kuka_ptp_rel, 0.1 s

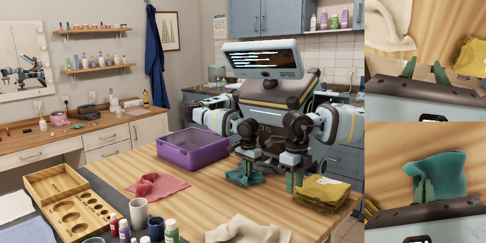R joints 122 4 -96 104 -89 84 -75, 382 62 44, -1 0 -100, -10 -99 0, 5. L joints 134 58 -94 97 97 -96 -52, 526 353 148, 1 0 -100, -100 1 -1, 44. Torso joints 363. Base. Camera 1304 771 619, -61 -75 -27, -76 64 -7

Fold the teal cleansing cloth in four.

R: PTP_REL {A1 -0.01, A2 0.09, A3 0.01, A4 0.11, A5 -0.02, A6 0.00, A7 0.02}
R: GRIP(2.5)
